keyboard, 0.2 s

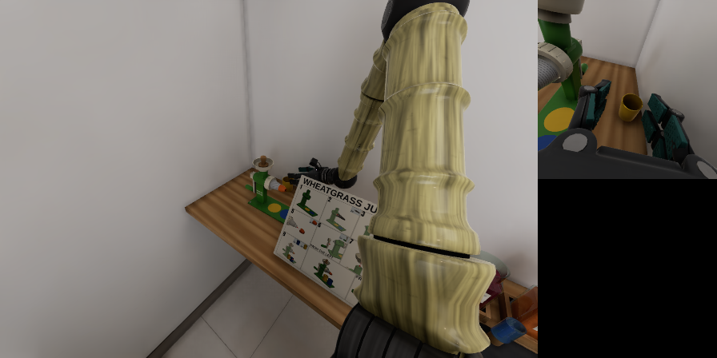R 128 505 765, -63 41 66, 73 1 69, 63. Base. Head -39 34. Camera 636, 0 56 83, 100 0 0

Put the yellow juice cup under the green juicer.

> d8 f36 w7 i1 e5 j1
